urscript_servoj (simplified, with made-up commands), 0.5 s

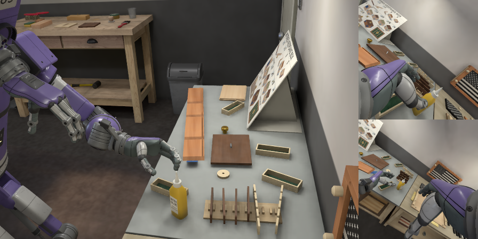R joints 117 59 -43 130 -97 111 -119, 416 -213 1159, 0 0 -100, 100 0 0, 96, tips 15 -12 123, 21 106 124, 4 106 125, -13 107 122. L joints 65 16 -56 107 -21 -66 136, 606 -55 970, 65 -69 -30, -73 -68 -1, 58, tips 15 -10 124, 21 -83 126, 4 -84 125, -12 -84 122. Torso joints 400. Base. Camera 841 -786 1507, -22 86 -46, 97 21 -6
right: servoj([2.0493, 1.0352, -0.7525, 2.2627, -1.6902, 1.9415, -2.0712])
right: rq_move(0)
right: set_thumb([0.015, -0.012, 0.123])
right: set_index([0.021, 0.106, 0.124])
right: set_middle([0.004, 0.106, 0.125])
right: set_ring([-0.013, 0.107, 0.122])
left: servoj([1.1368, 0.2732, -0.9750, 1.8750, -0.3729, -1.1576, 2.3822])
left: rq_move(101)
left: set_thumb([0.015, -0.010, 0.124])
left: set_index([0.021, -0.083, 0.126])
left: set_middle([0.004, -0.084, 0.125])
left: set_ring([-0.012, -0.084, 0.122])
set_torso([0.400])
set_base([0.000, 0.000, 0.0000])

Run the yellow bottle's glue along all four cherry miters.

right: servoj([2.0486, 1.0358, -0.7520, 2.2629, -1.6896, 1.9406, -2.0712])
left: servoj([1.1506, 0.1918, -1.0183, 1.7105, -0.4805, -1.0924, 2.5109])
